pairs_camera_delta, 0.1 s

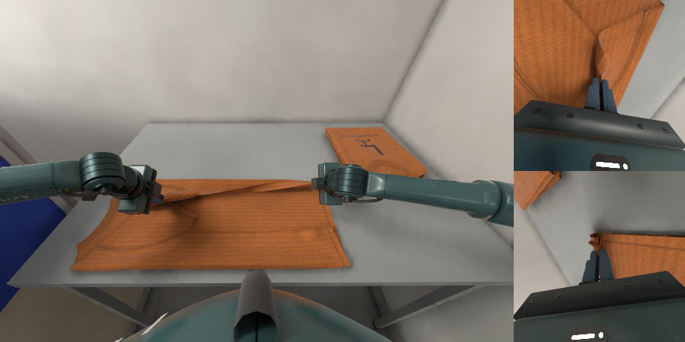R 197 45 605, 0 10 99, 0 99 -10, 4. L -281 80 538, 0 37 93, -1 -93 37, 4. Base. Head 0 42. Camera 480, 0 -74 -67

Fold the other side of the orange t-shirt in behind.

R: position x=+0 y=+1 z=+0 rotation rx=+0.2 ry=+0.1 rz=+0.0 grip=-4 | L: position x=+0 y=+0 z=+0 grip=-4 | base forward=+0 left=+0 turn_left=+0.0
